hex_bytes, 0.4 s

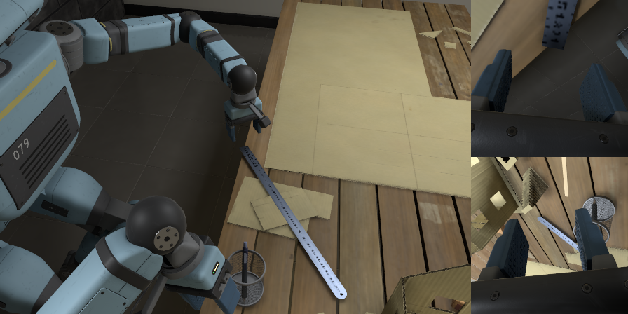R -30 578 298, 41 91 -11, -83 42 36, 50. L 30 750 905, 6 100 -1, -92 5 -39, 70. Camera 823, 0 69 73, 100 0 0

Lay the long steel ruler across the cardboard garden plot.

80080080080080080078A7C275E478A7199180140C
